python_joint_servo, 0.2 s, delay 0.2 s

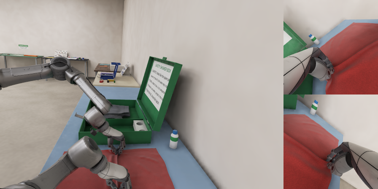R joints 71 53 -87 109 35 -69 95, 700 -170 17, 5 0 -100, 99 -14 5, 0, tips 19 51 129, 30 62 135, 6 64 135, -11 60 132. L joints 100 38 -114 79 -111 36 -106, 736 78 18, 5 -1 -100, -99 13 -5, 0, tips 19 -52 130, 20 -65 136, 5 -61 134, -11 -57 131. Torso joints 626. Base. Camera 584 -687 557, 32 91 -26, 95 -31 8
right.servo_j([1.245, 0.926, -1.516, 1.905, 0.620, -1.208, 1.664])
right.gripper.move(0.000)
right.move_thumb(0.019, 0.051, 0.129)
right.move_index(0.030, 0.062, 0.135)
right.move_middle(0.006, 0.064, 0.135)
right.move_ring(-0.011, 0.060, 0.132)
left.servo_j([1.738, 0.666, -1.982, 1.374, -1.937, 0.626, -1.846])
left.gripper.move(0.000)
left.move_thumb(0.019, -0.052, 0.130)
left.move_index(0.020, -0.065, 0.136)
left.move_middle(0.005, -0.061, 0.134)
left.move_ring(-0.011, -0.057, 0.131)
torso.move(0.626)
base.move(0.000, 0.000, 0.000)

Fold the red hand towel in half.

right.servo_j([1.243, 0.924, -1.518, 1.900, 0.624, -1.207, 1.662])
right.move_thumb(0.022, 0.082, 0.112)
right.move_index(0.021, 0.040, 0.124)
right.move_middle(0.006, 0.051, 0.129)
right.move_ring(-0.011, 0.058, 0.132)
left.servo_j([1.734, 0.665, -1.984, 1.368, -1.933, 0.625, -1.852])
left.move_thumb(0.023, -0.082, 0.111)
left.move_index(0.020, -0.037, 0.123)
left.move_middle(0.005, -0.049, 0.128)
